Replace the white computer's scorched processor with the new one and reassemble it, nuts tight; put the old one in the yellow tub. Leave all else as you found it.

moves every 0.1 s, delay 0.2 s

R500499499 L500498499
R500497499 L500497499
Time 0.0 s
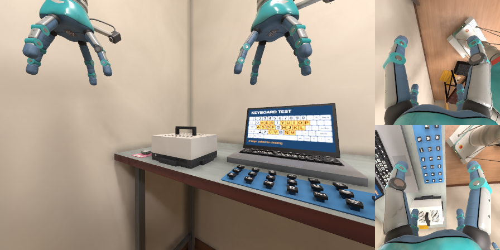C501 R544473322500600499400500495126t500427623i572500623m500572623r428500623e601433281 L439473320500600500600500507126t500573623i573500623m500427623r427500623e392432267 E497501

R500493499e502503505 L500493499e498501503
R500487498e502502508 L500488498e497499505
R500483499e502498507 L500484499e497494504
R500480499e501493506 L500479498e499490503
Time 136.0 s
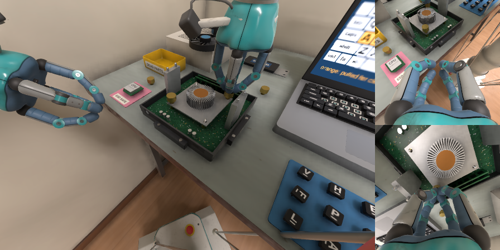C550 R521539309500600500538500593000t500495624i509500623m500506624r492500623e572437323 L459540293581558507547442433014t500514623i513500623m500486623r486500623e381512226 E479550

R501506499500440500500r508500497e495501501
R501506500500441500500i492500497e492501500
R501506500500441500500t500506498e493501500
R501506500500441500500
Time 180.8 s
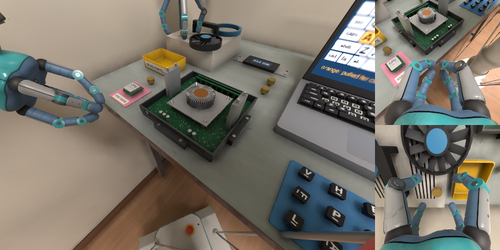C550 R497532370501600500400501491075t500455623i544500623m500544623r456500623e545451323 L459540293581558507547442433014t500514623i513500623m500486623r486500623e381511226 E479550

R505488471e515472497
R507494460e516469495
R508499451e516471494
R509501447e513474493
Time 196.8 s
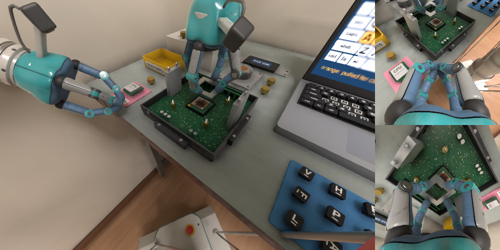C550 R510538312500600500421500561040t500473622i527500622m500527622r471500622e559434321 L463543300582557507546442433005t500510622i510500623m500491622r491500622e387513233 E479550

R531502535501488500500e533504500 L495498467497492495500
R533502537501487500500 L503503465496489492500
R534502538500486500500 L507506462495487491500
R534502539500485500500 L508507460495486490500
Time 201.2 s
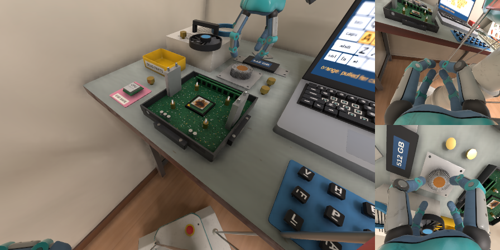C550 R534536338500600500414500448062t500463623i538500623m500538623r462500623e588439320 L468549243581527552541411481013t500514623i513500624m500487624r487500623e387515157 E479550

R465495459500487500500e468495505
R467496461500489500500e467496504
R470497464500490500500e466497502
R474501469499492500500e470501502
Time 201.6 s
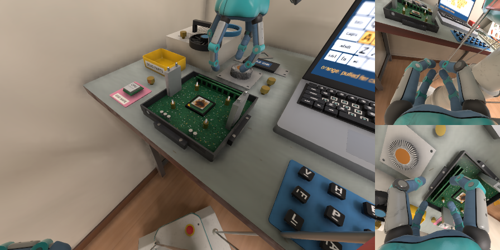C550 R520534323500600500425500433062t500463623i538500623m500538623r462500623e577436322 L468549243581527552541411481013t500514623i513500624m500487624r487500623e387515157 E479550

R479506475499494500500e473505502
R487510484500496501500e478507501
R493512491e487509502
R497508496500499500500e494507502
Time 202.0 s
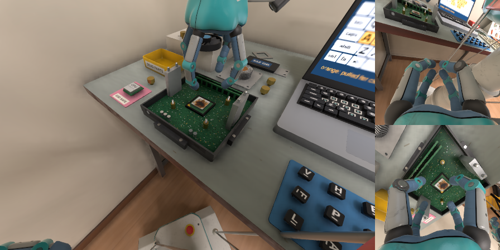C550 R508535309501600500434500425062t500463623i538500623m500538623r462500623e563437323 L468549243581527552541411481013t500514623i513500624m500487624r487500623e387515157 E479550

hold
hold
hold
hold
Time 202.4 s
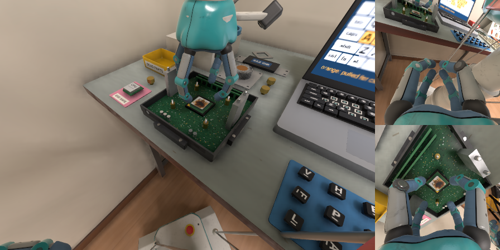C550 R506539307500600500436500423062t500463623i538500623m500538623r462500623e559439323 L468549243581527552541411481013t500514623i513500624m500487624r487500623e387515157 E479550

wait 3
R500501500t500509500i491500500m500492500r509500500
R500504500t500512500i488500500m500488500r512500500
R501507500t500513500i487500500m500488500r512500500
R501508500t500506500i494500500m500493500r506500500
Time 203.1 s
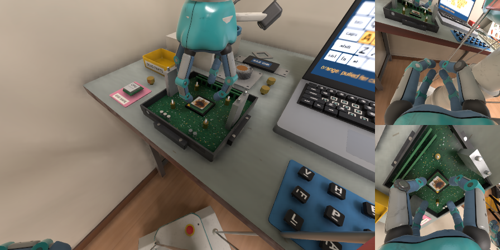C550 R506539307500600500436500423054t500467624i534500624m500535623r466500623e559439323 L468549243581527552541411481013t500514623i513500624m500487624r487500623e387515157 E479550

R501509499t500504500i495500500m500495500r506500500
R501509499t500504498i494500498m500495498r506500498
R501508500t500513494i481500492m500483493r518500492
R501506500t500500501i499500500m500498500r501500500
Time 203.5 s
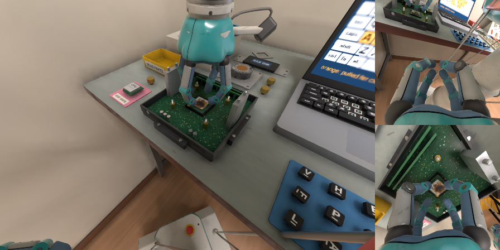C550 R507543307500600500436500423035t500477623i525500624m500525623r475500623e558442324 L468549243581527552541411481013t500514623i513500624m500487624r487500623e387515157 E479550

R501504500t500496502
R500503500
R500501499
hold
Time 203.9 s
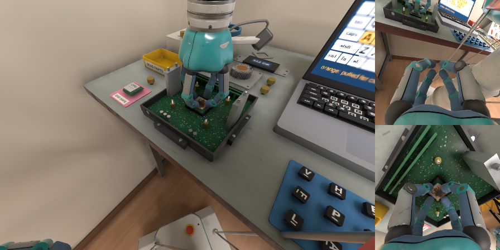C550 R507546307500600500436500423028t500479623i520500622m500520622r480500622e558444324 L468549243581527552541411481013t500514623i513500624m500487624r487500623e387515157 E479550

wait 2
R500499500t500506500i495500500m500496500r505500500
R500500500
Rt500506500i495500500r505500500
R500500499t500501500i499500500m500500501r501500500
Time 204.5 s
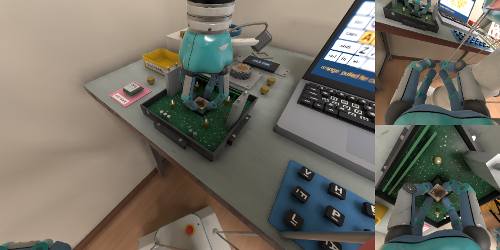C550 R507547307500600500436500423027t500480623i521500623m500521623r479500623e558445325 L468549243581527552541411481013t500514623i513500624m500487624r487500623e387515157 E479550

Rt500506497i492500496m500493497r508500496
Ri491500496m500491496r509500496
Rt500506497
R501501500t500505498i493500497
Ri491500497m500493497r508500497
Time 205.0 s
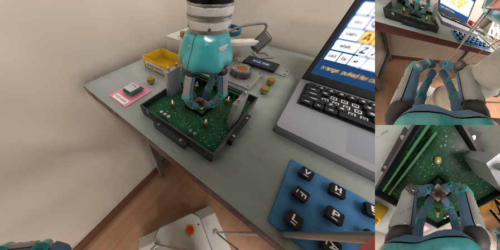C550 R507547307500600500436500423019t500484622i517500622m500517622r484500622e558445325 L468549243581527552541411481013t500514623i513500624m500487624r487500623e387515157 E479550

Rt500504498i490500496m500491496r509500496
Rt500505497i489500495m500490495r511500495
Rt500506497i488500494m500489495r512500494
Rt500507496i486500493m500487494r513500493
R501500499t500508496i485500493m500486493r514500493
R501498499t500509496i484500492m500485493r516500492
R501495500t500510495i483500491m500484492r517500491
R500492500i482500490m500483491
R500488499
R500484500
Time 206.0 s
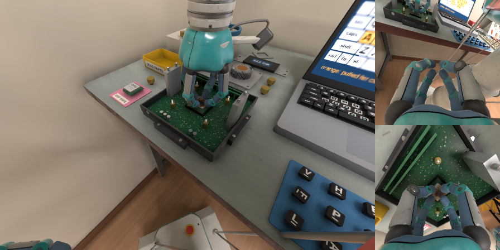C550 R507545307500600500436500423017t500486622i517500622m500517622r484500622e558444324 L468549243581527552541411481013t500514623i513500624m500487624r487500623e387515157 E479550

R500478501500501500500e506483496
R499472502500502500500e507480495
R496469507500506500500e508482495
R492471515500509500500e506485495
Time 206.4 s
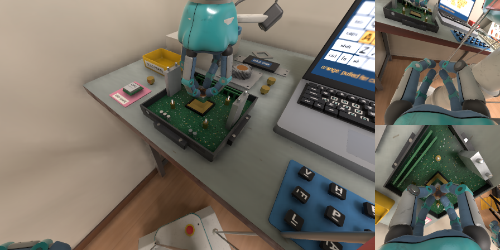C550 R507538308500600500435500424017t500486622i517500622m500517622r484500622e560440323 L468549243581527552541411481013t500514623i513500624m500487624r487500623e387515157 E479550

R485478528500513500500 L500499500
R480485538500517500500
R477491543500521500500
R475495546500523500500e482511502
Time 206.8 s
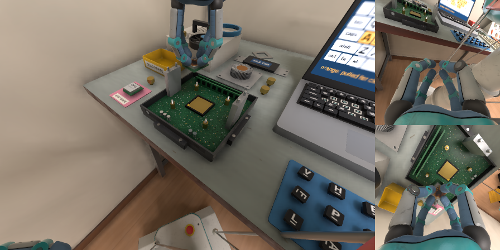C550 R502527317500600500424500436017t500486622i517500622m500517622r484500622e562434322 L468549243581527552541411481013t500514623i513500624m500487624r487500623e387515157 E479550

R475496547500523500500e478513502
R475497547501522500500e476516501
R477502543501520501500e474520501
R480508538500517501500e474523500
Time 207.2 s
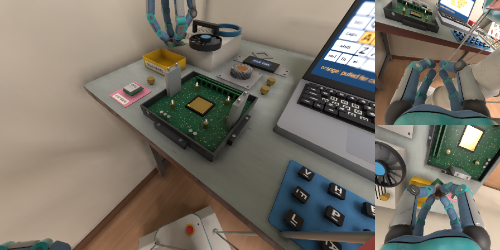C550 R491525337501600499406500465017t500486622i517500622m500517622r484500622e555438322 L468549243581527552541411481013t500514623i513500624m500487624r487500623e387515157 E479550

R485515528501513500500
R491521517501509500500
R496521509501506501500
R499516503501504501500
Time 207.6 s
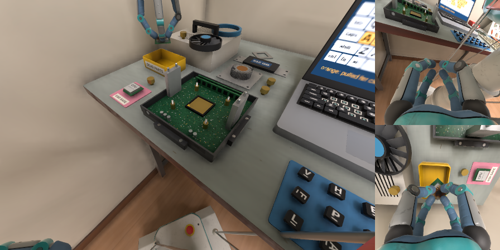C550 R484531352501600499401500487017t500486622i517500622m500517622r484500622e544448322 L468549243581527552541411481013t500514623i513500624m500487624r487500623e387515157 E479550

R500508501
hold
R500499499
hold
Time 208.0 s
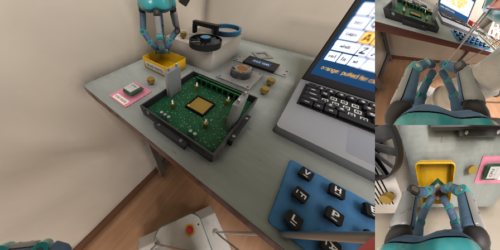C550 R483537354500600500400500492017t500486622i517500622m500517622r484500622e542454322 L468549243581527552541411481013t500514623i513500624m500487624r487500623e387515157 E479550

hold
hold
R501503502
R501509504
R500514503
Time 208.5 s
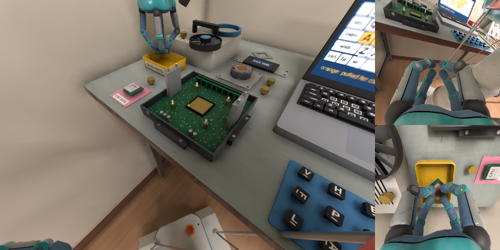C550 R483537354500600500400500492017t500486622i517500622m500517622r484500622e542454322 L468549243581527552541411481013t500514623i513500624m500487624r487500623e387515157 E479550

R500516502
R500517500
R500515499
R500511499
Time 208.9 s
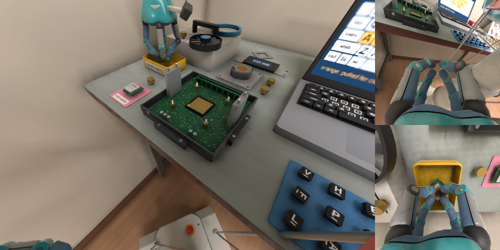C550 R483544355500600500400500492017t500486622i517500622m500517622r484500622e540459322 L468549243581527552541411481013t500514623i513500624m500487624r487500623e387515157 E479550

R500506500
hold
R500500499
hold
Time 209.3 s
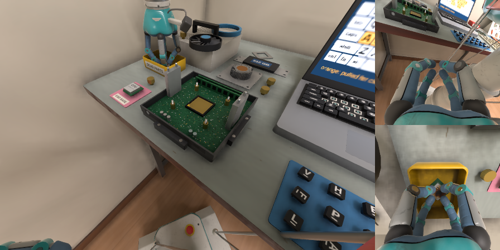C550 R483549355500600500400500492017t500486622i517500622m500517622r484500622e539464322 L468549243581527552541411481013t500514623i513500624m500487624r487500623e387515157 E479550

hold
hold
R501500500
Re498498499
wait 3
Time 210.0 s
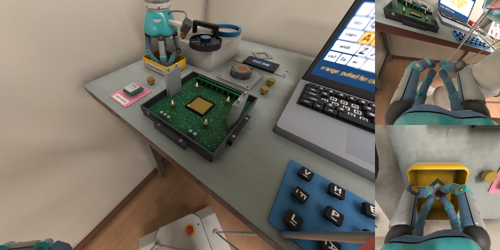C550 R483550355500600500400500492017t500486622i517500622m500517622r484500622e539464322 L468549243581527552541411481013t500514623i513500624m500487624r487500623e387515157 E479550

R500498499
Rt500506497i488500494m500488494r512500494
R500498500t500498499i498500498m500498498r502500498
Rt500492502i505500501m500505501r494500501
Rt500491502i507500501m500506501r493500501
Rm500507502
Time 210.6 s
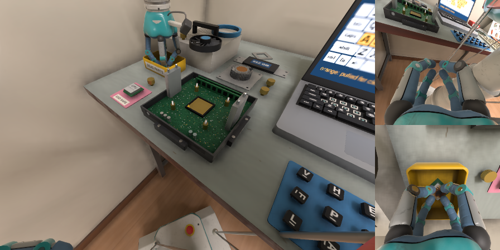C550 R483550355500600500400500492017t500486622i517500622m500517622r484500622e539464322 L468549243581527552541411481013t500514623i513500624m500487624r487500623e388515157 E479550

R501497499i503500501m500504501
R501495499i501500500m500501500r499500500
R500491500
R499486499500499500500
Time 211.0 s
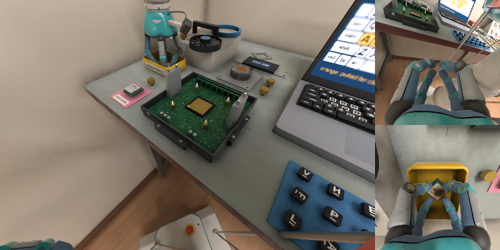C550 R483550355500600500400500492032t500477623i523500623m500523623r477500623e539463322 L468549243581527552541411481013t500514623i513500624m500487624r487500623e388515157 E479550

R499480496500495500500
R497476493500490500500
R493476486500485500500
R488478477500480499500
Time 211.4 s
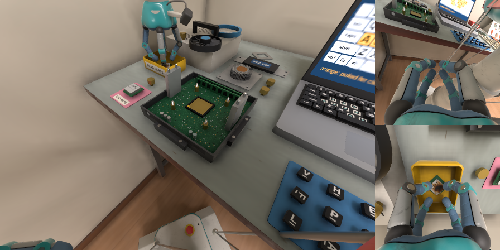C550 R483544354500600500401500489032t500477624i523500623m500522623r477500623e540460322 L468549243581527552541411481013t500514623i513500624m500487624r487500623e388515157 E479550

R484484469500476499500e492484495
R482491465500473500500
R481495463500473500500
R481496465500474500500
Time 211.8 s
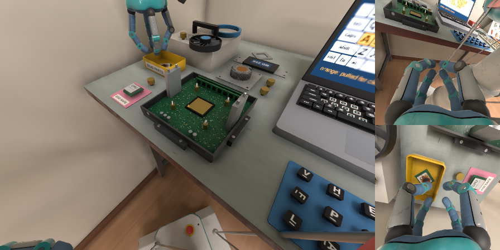C550 R478535345500600500408500461032t500477624i523500623m500522623r477500623e539452321 L468549243581527552541411481013t500514623i513500624m500487624r487500623e388515157 E479550

R484497469500479500500
R486498473500485500500
R490498479500490500500e490498495
R492498484499493500500e491497495
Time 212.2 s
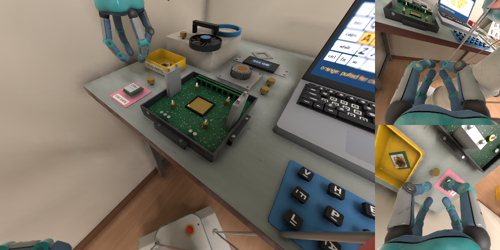C550 R470534330500600500429500430032t500477624i523500623m500522623r477500623e534451319 L468549243581527552541411481013t500514623i513500624m500487624r487500623e387515157 E479550

R496498492
R499499498500499500500
hold
hold
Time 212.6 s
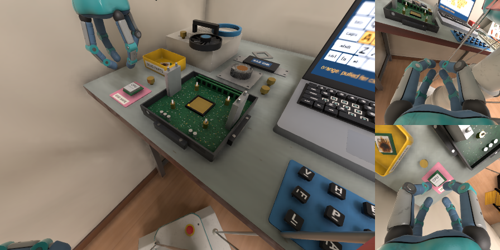C550 R466533324500600500438500422032t500477624i523500623m500522623r477500623e531449317 L468549243581527552541411481013t500514623i513500624m500487624r487500623e387515157 E479550

R500505499
R500512500500501500500
R500518500500502500500
R500520500
R500521500500501500500
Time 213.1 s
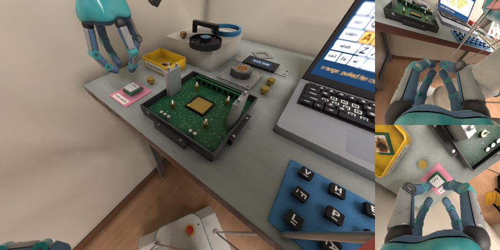C550 R466536324500600500437500422032t500477624i523500623m500522623r477500623e530451317 L468549243581527552541411481013t500514623i513500624m500487624r487500623e387515157 E479550

R499519500
R499514499500501500500
R500509499
hold
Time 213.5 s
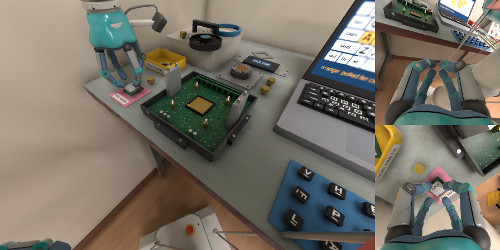C550 R466546324500600500436500423032t500477624i523500623m500522623r477500623e529458317 L468549243581527552541411481013t500514623i513500624m500487624r487500623e387515157 E479550

R501500500
hold
hold
R500499500t500505499i496500500m500496500r503500500
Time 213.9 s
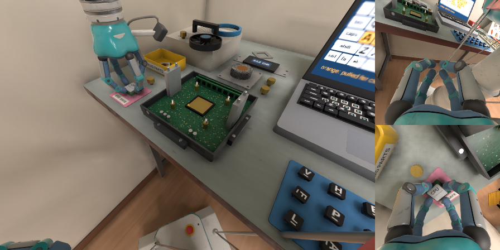C550 R466548324501600500435500424032t500477624i523500623m500522623r477500623e528460317 L468549243581527552541411481013t500514623i513500624m500487624r487500623e387515157 E479550

R500500500t500506499i495500500r504500500
R500500499t500506500m500496500r504500500
R500500499t500501500i495500500m500501500r504500500
Rt500503499i495500498m500495498r505500498
Rt500506497i492500496m500491496r508500496
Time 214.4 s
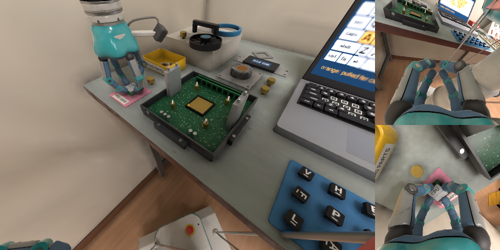C550 R466549324501600500435500424025t500481623i520500623m500520623r480500623e528460317 L468549243581527552541411481013t500514623i513500624m500487624r487500623e387515157 E479550

hold
Rr506500497
Ri493500498m500494498r506500498
Rt500503499i492500497m500492497r507500497
Rt500504498i491500496m500491496r509500496
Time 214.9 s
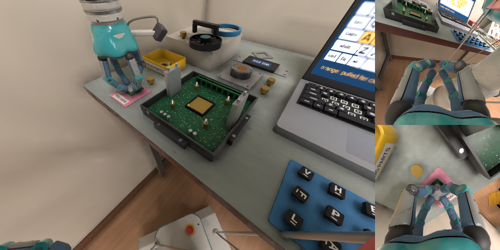C550 R465548324500600500435500424017t500486621i516500622m500517622r483500622e528460317 L468549243581527552541411481013t500514623i513500624m500487624r487500623e387515157 E479550

Rt500505498i489500495m500490496r510500496
Rt500506497i488500494m500488495r511500495
R501500500i487500494m500487494r513500494
R501498500t500507496i486500493m500486493r514500493
R501495500t500508496i484500492m500485492r515500493
R500492499t500509495i483500491m500484491r516500491e500493500
R500488499m500483491e501489499
R500485499
R500479499
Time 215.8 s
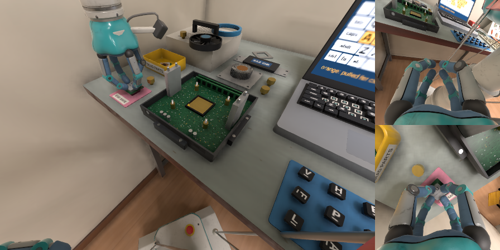C550 R466547324500600500435500424017t500485622i516500622m500516622r483500622e528459317 L468549243581527552541411481013t500514623i513500624m500487624r487500623e387515157 E479550

R501473499
R506470498
R511468495
R521472491e521473504
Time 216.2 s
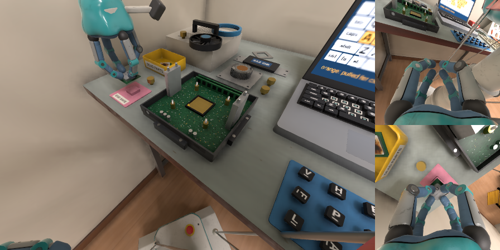C550 R466538324500600500435500424017t500485621i516500622m500516622r483500622e530453317 L468549243581527552541411481013t500514623i513500624m500487624r487500623e387515157 E479550

R532479487e528472505
R541486484e534474505
R546492482
R548495481
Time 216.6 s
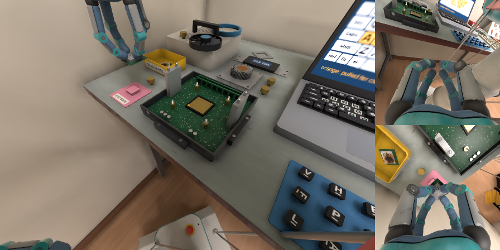C550 R477526319500600500435500424017t500485621i516500622m500516622r483500622e543439320 L468549243581527551541411481013t500514623i513500624m500487624r487500623e387515157 E479550

R547497481
R543503482
R536510484e522496501
R525519489e511504503
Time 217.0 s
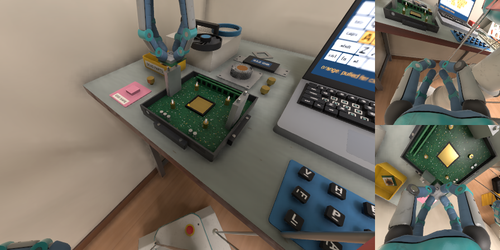C550 R495525312500600500435500424017t500485621i516500622m500516622r483500622e556433321 L468549243581527551541411481013t500514623i513500624m500487624r487500623e387515157 E479550

R514525494e501512505
R507527497e494516505
R502524499
R500517500
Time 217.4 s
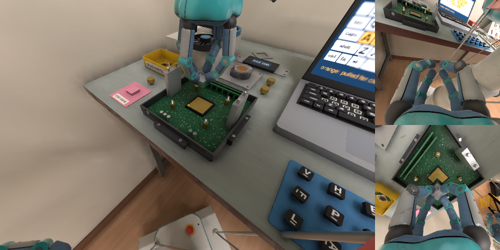C550 R506533307500600500435500424017t500485621i516500622m500516622r483500622e561435322 L468549243581527552541411481013t500514623i513500624m500487624r487500623e387515157 E479550

R500511500
R500506500
hold
hold
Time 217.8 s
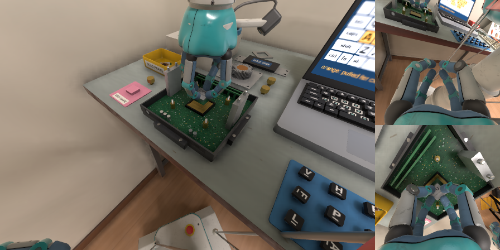C550 R507541307500600500435500424017t500485621i516500622m500516622r483500622e559440323 L468549243581527552541411481013t500514623i513500624m500487624r487500623e387515157 E479550

hold
R500502499500499500500
R501505499
R501506500
R500505500
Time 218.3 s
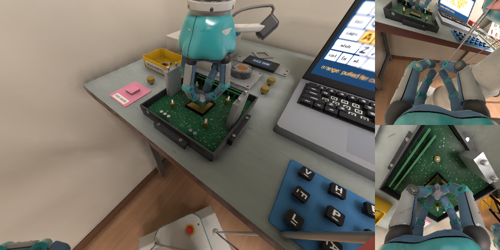C550 R507542307500600500436500423017t500485621i516500622m500516622r483500622e558441324 L468549243581527552541411481013t500514623i513500624m500487624r487500623e387515157 E479550

R500504499
R500503499
hold
hold
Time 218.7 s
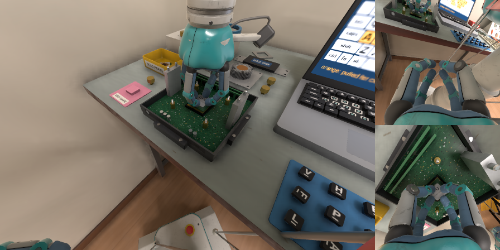C550 R507545307501600500436500423017t500485621i516500622m500516622r483500622e558443324 L468549243581527552541411481013t500514623i513500624m500487624r487500623e387515157 E479550

hold
Rt500508496i485500492m500485492r515500493
Rt500503498i492500496m500492496r508500496
Rt500496501i501500500m500501500r499500500
Rt500494502i504500501m500504501r496500501
Rt500493502i505500501m500505501r495500501
Rt500496501r496500501
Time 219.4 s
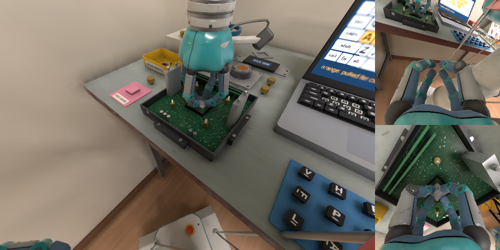C550 R507546307500600500436500423019t500484622i516500622m500516622r483500622e558444324 L468549243581527552541411481013t500514623i513500624m500487624r487500623e387515157 E479550

Rt500499500r498500501
R500499500i501500500
R500499501
R499499503r501500500
R498499502
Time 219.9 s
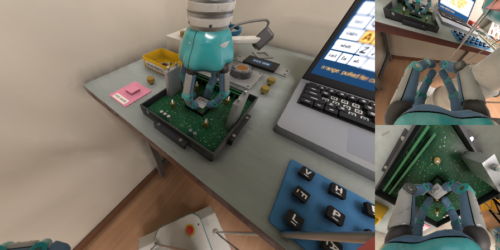C550 R507546307500600500436500423028t500479623i521500623m500521623r479500623e558444324 L468549243581527552541411481013t500514623i513500624m500487624r487500623e387515157 E479550

R497499498
R499499495
R502499495
R504499498
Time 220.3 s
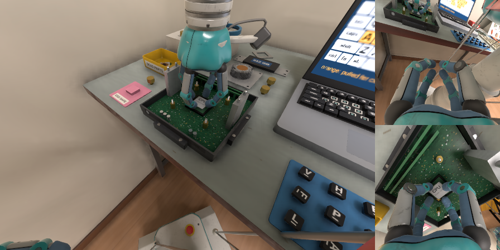C550 R506546307500600500436500423028t500479623i521500623m500521623r479500623e557444324 L468549243581527552541411481013t500514623i513500624m500487624r487500623e387515157 E479550

R505499501
R502499503
R498499504
R496498502
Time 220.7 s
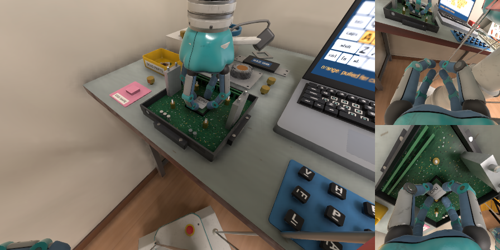C550 R507546307500600500436500423028t500479623i521500623m500521623r479500623e558444324 L468549243581527552541411481013t500514623i513500624m500487624r487500623e387515157 E479550

R496498498
R498499496
R502499495
R503498496
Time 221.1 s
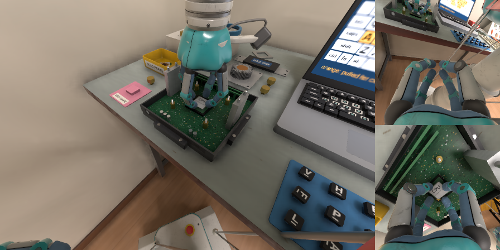C550 R506546307500600500436500423028t500479623i521500623m500521623r479500623e557444324 L468549243581527552541411481013t500514623i513500624m500487624r487500623e387515157 E479550

R502496498
R501496499
hold
R500498500
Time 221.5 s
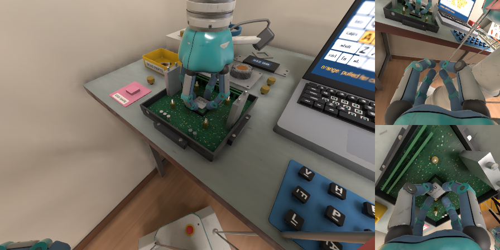C550 R507545306500600500436500423028t500479623i521500623m500521623r480500623e557444324 L468549243581527552541411481013t500514623i513500624m500487624r487500623e387515157 E479550

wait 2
R500493501t500491500i508500500m500508500r491500500e501493499
R500487502t500484500i516500500m500516500r484500500e503489498
R500484502e506489498
R501485501e506491498
